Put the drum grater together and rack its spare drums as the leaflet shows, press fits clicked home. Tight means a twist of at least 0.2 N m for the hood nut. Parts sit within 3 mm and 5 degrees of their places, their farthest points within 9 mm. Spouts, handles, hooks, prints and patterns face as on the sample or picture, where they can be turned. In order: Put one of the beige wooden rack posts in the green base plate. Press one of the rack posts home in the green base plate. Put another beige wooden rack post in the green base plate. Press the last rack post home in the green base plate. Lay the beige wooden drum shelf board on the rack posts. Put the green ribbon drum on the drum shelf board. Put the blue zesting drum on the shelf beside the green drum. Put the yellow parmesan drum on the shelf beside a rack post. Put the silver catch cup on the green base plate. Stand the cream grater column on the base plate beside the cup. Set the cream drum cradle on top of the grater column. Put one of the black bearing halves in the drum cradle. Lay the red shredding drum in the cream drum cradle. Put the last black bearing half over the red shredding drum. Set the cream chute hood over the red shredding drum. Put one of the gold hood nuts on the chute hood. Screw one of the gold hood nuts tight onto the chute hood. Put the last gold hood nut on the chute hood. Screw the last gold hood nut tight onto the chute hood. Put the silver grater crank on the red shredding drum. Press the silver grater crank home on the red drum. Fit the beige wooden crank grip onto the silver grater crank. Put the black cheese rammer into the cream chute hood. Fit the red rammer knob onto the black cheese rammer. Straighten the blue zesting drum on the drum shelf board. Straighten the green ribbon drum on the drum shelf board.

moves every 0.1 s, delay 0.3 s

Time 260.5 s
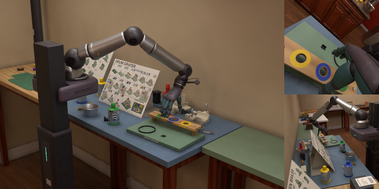C519 R541698732499600500433499425092t515493624i521600626m504600625r487600622l472601604e489596736

R458498516508490517500t500501500i501506498m499500500
R455498516508490518500t500509501i500503499m500498500e496492499
R455498516508489519500t499500500i500505498m500499500
R456498516508489519500i500503498
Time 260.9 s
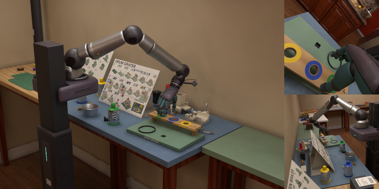C519 R532698735486599505440496420082t515499624i520595627m504596625r487596622l472597606e487593735

R457498517508490518500
R459500516508491517500t500498500i501504498
R461502514507491516500
R461505514507491516500
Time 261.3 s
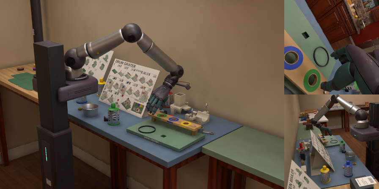C519 R517698741465593511452492413080t515500624i520595627m504595625r487596622l472597606e486591735

R460507515507490517500t500507501i500506499m500498500
R458509516508490518500t501519501i500499500m500495500
R456511517508490519500t501530499i499492502m500492500
R455512517508489519500t501526498i499488502m500493500
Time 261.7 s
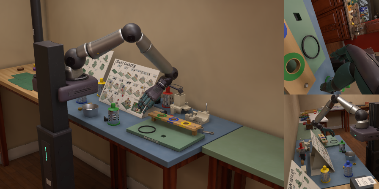C519 R503698746447584514463491408081t515499625i521595627m504595625r487596622l472597606e487593734

R454512518508489519500t500483499i500503498m500505500
R454512517508489518500
R455512516508490517500i501506498
R460511513506492514500i500501499
